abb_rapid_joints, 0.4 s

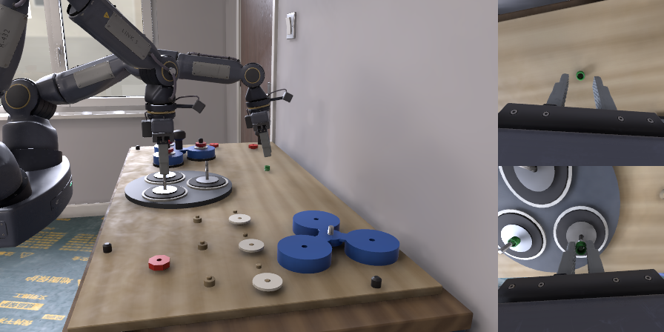R joints -14 31 5 106 -28 53 35, 430 -107 93, 0 0 -100, 5 -100 0, 16. L joints -12 74 -6 26 -13 72 -3, 726 87 76, 19 -6 -98, -26 -97 0, 37. Torso joints 519. Base. Camera 448 -1061 358, 18 95 -27, 98 -19 0
T_ROB_R: MoveAbsJ [-14.2,31.4,5.3,106.1,-27.6,52.7,35.0], vmax, fine, tool0;
T_ROB_R: g_MoveTo 15.7;
T_ROB_L: MoveAbsJ [-12.5,74.2,-6.3,26.1,-12.9,72.0,-2.6], vmax, fine, tool0;
T_ROB_L: g_MoveTo 37.1;
Set_torso [518.9];
Set_base [0.0,0.0,0.0];

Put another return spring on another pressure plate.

T_ROB_R: MoveAbsJ [-13.8,35.4,3.6,107.8,-29.7,46.9,36.5], vmax, fine, tool0;
T_ROB_R: g_MoveTo 0.4;
